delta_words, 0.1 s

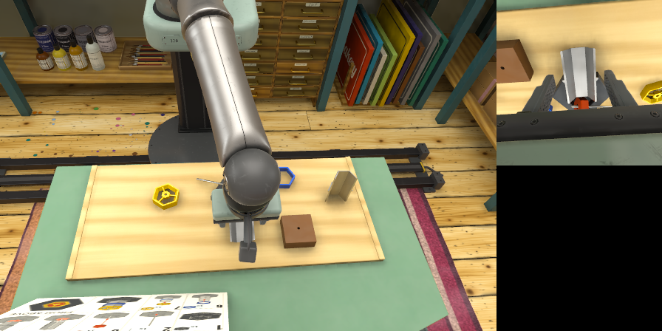R 20 595 337, -2 97 26, -99 1 -10, 67. Camera 1401, 4 78 62, 100 -5 0

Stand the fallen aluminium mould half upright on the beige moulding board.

R down 19
